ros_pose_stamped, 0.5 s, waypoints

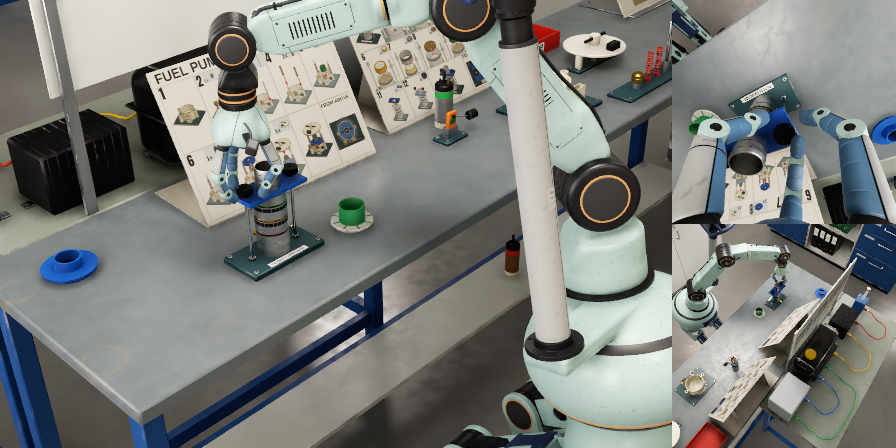R 361 403 160, 1 1 -100, 84 55 1, 37, tips 0 -28 147, 25 14 147, -5 23 141. Base. Camera -764 1224 910, 64 -57 -51, -69 -72 -5
pose: {position: {x: 0.3613, y: 0.4028, z: 0.1601}, orientation: {x: -0.477, y: -0.879, z: -0.008, w: 0.000}}
gripper: {position: 0.0373}
thumb: {thumb_x: 0.0000, thumb_y: -0.0278, thumb_z: 0.1468}
index: {index_x: 0.0248, index_y: 0.0142, index_z: 0.1468}
middle: {middle_x: -0.0050, middle_y: 0.0229, middle_z: 0.1409}
base: {forward: 0.0000, left: 0.0000, turn_left: 0.000}

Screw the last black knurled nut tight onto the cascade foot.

pose: {position: {x: 0.3726, y: 0.3986, z: 0.1554}, orientation: {x: -0.341, y: -0.940, z: -0.002, w: 0.000}}
gripper: {position: 0.0503}
thumb: {thumb_x: 0.0000, thumb_y: -0.0279, thumb_z: 0.1468}
index: {index_x: 0.0253, index_y: 0.0146, index_z: 0.1466}
middle: {middle_x: -0.0432, middle_y: 0.0103, middle_z: 0.1485}
base: {forward: -0.0001, left: -0.0004, turn_left: -0.001}
